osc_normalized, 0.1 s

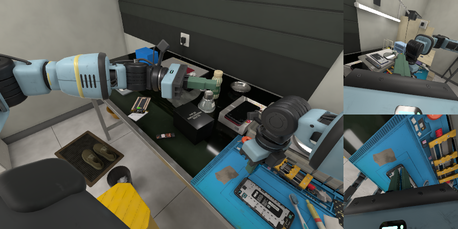R 546 -12 72, 0 1 -100, 82 -58 -1, 7. L 564 161 288, 34 -94 0, -94 -34 0, 0. Base. Camera 201 46 507, 63 41 -66, 55 -84 0

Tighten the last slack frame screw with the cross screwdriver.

[-0.002, -0.005, 0.000, 0.000, 0.001, -0.356, 0.91, 0.000, 0.000, 0.000, 0.000, 0.000, 0.000, 0.99, 0.000, 0.000, 0.000]
